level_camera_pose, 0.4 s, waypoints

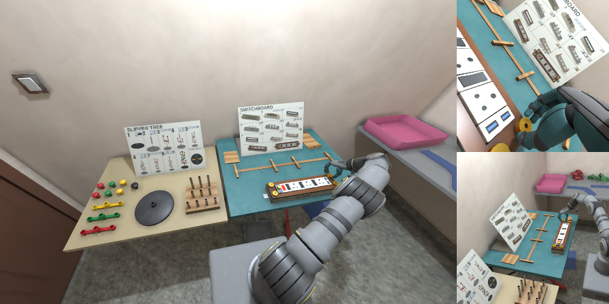R 522 625 486, 1 100 0, -38 1 92, 22, tips 12 20 105, 20 55 105, 5 55 106. Base. Head -10 44. Camera 696, 0 69 72, 100 0 0
R631656371501600500462501592022t500500500i500500500m500500500 B500500500 E500500

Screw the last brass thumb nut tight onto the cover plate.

R631657371500600500468501595017t501505499i499498500m500496500
